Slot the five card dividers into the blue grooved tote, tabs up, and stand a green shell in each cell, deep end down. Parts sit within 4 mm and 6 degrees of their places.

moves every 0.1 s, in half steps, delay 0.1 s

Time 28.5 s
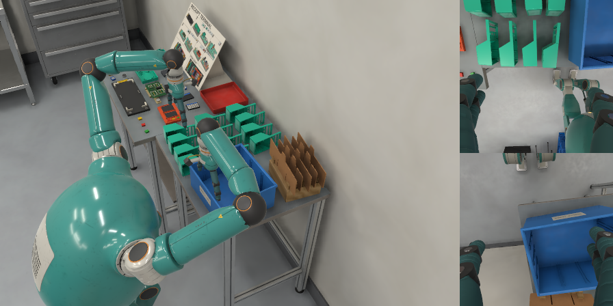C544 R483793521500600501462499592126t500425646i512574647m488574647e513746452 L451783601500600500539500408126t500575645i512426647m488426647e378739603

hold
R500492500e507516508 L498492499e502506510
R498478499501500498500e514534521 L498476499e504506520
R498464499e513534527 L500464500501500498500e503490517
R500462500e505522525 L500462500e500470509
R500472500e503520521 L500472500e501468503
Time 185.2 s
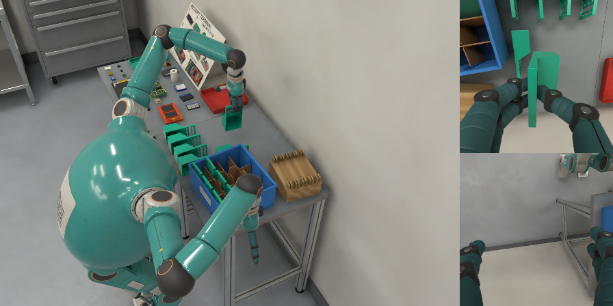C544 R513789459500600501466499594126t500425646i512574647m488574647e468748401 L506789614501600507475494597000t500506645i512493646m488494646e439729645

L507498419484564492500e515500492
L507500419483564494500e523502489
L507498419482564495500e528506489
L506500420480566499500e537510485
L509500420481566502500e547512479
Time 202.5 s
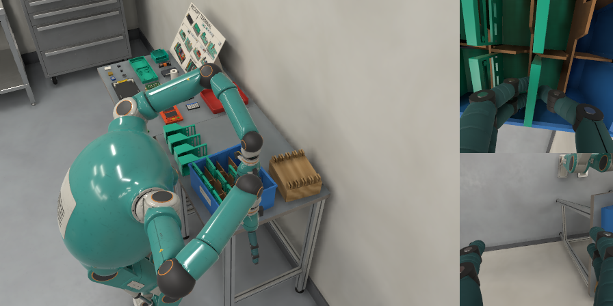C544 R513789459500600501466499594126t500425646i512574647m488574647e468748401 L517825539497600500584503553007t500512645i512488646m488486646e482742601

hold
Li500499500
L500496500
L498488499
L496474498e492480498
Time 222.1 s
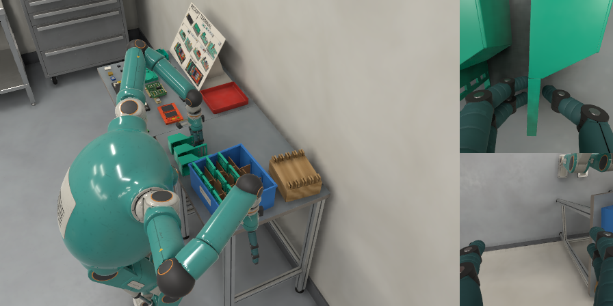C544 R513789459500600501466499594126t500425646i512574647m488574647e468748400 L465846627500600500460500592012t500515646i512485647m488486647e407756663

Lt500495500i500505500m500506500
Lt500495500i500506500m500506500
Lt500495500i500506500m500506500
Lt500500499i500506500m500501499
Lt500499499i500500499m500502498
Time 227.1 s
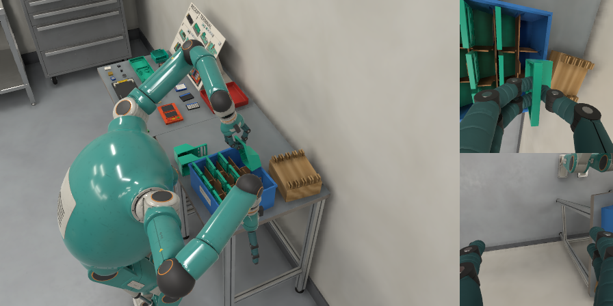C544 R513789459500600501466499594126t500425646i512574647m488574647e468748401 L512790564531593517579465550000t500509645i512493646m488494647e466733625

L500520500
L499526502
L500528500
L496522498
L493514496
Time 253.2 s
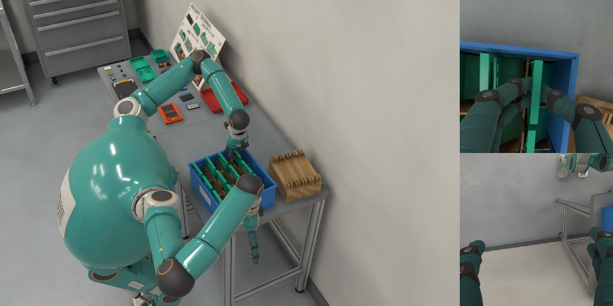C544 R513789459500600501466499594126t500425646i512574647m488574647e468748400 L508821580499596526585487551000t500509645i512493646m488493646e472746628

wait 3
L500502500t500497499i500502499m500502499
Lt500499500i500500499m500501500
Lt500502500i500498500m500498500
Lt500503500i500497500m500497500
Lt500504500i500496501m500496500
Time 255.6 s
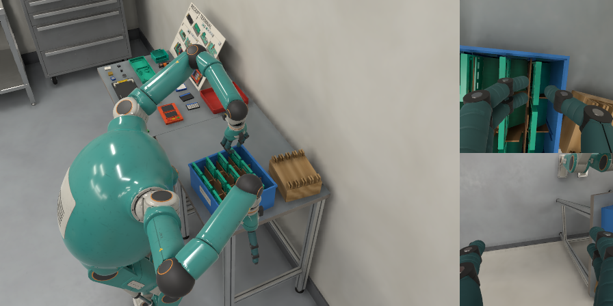C544 R513789459500600501466499594126t500425646i512574647m488574647e468748400 L506809579500596526585486551019t500519645i512483647m488482646e469740628

hold
hold
L500490500t500509500i500491500m500491500
L500478500t500517500i500483500m500483500
L499460497t500524500i500476500m500476500
L499448493t500527500i500472500m500473500
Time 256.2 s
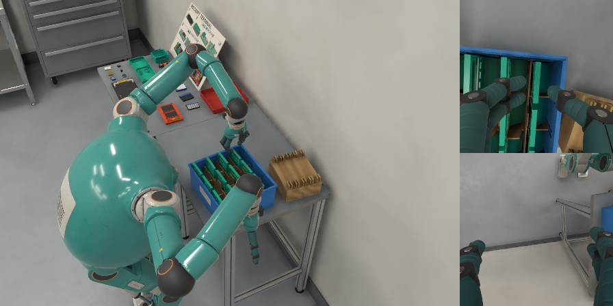C544 R513789459500600501466499594126t500425646i512574647m488574647e468748400 L506807579499596526585486551033t500526646i512476647m488476646e468739628

L497448487499500502500t500523500i500476500m500476500
L494456486500500504500i500484499
L495466484500502504500
L496472482498502504500e500486487
L495476484498500504500e498484486
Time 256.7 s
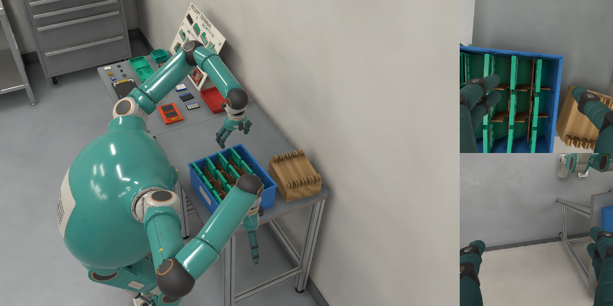C544 R513789459500600501466499594126t500425646i512574647m488574647e468748400 L505794576498597526585488551092t500555646i512446647m488446647e467734625

L495476484498500504500
L496476482498502504500
L496476482498502504500
L493476483498500504500
L493476483498500504500
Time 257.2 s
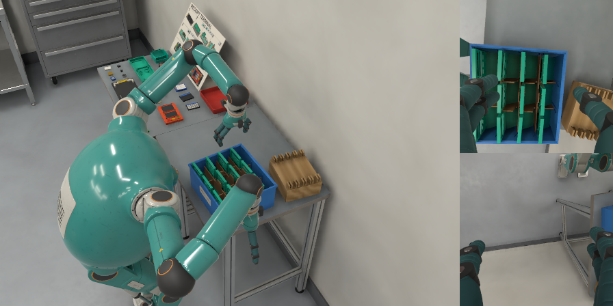C544 R513789459500600501466499594126t500425646i512574647m488574647e468748401 L504788571495597524586492551094t500556646i512445646m488445647e467731622

L495476484498502504500
L495478484498502504500
L496478482498500504500
L495476484498500504500
L495474484498500504500
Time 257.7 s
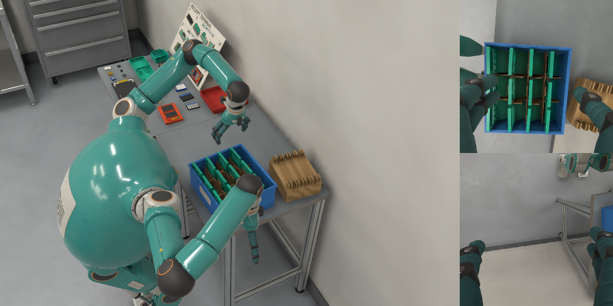C544 R513789459500600501466499594126t500425646i512574647m488574647e468748401 L502782566492597523586496550094t500556646i512445646m488445647e468729618

L493476483498502504500e496484485
L493478483498502504500
L495480484
L497484487499500502500
L499490493499500502500
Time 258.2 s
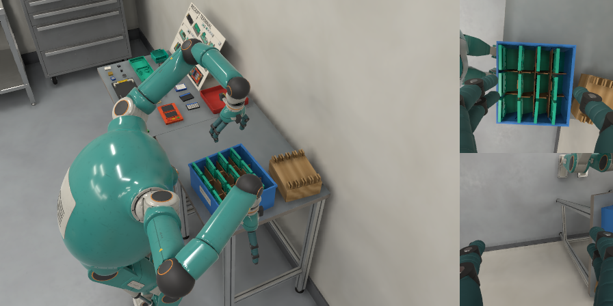C544 R513789459500600501466499594126t500425646i512574647m488574647e468748400 L500775562489597522587499549094t500556646i512445646m488445647e468726614

L499496497
hold
hold
hold
hold
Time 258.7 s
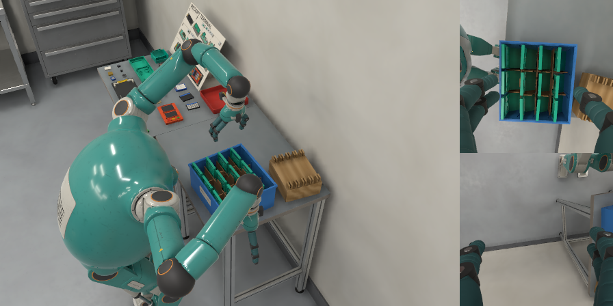C544 R513789459500600501466499594126t500425646i512574647m488574647e468748400 L500774561488597521587500549094t500556646i512445646m488445647e468725613

hold
hold
hold
hold
hold
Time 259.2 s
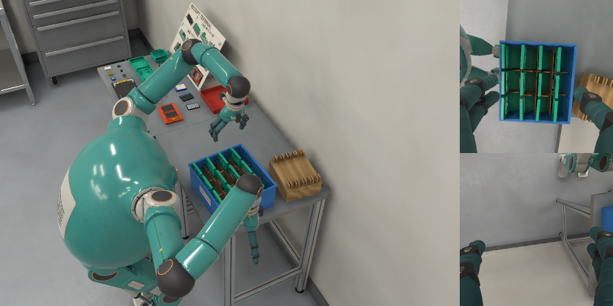C544 R513789459500600501466499594126t500425646i512574647m488574647e468748400 L500774561488597521587500549094t500556646i512445646m488445647e468725613

done
